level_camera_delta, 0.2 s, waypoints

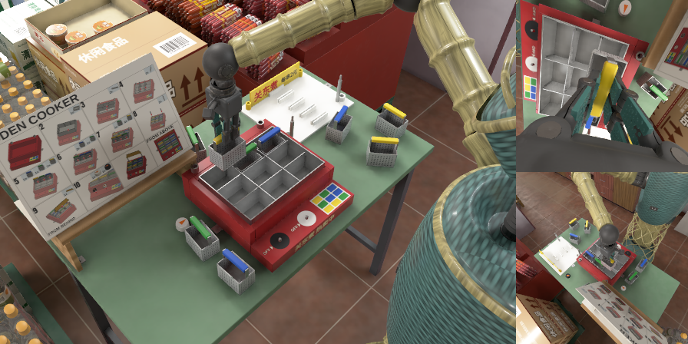R -85 967 995, 1 100 0, -70 1 71, 16. Base. Camera 1233, 0 75 66, 100 0 0

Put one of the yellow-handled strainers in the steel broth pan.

R474546492500500501484 B500500500
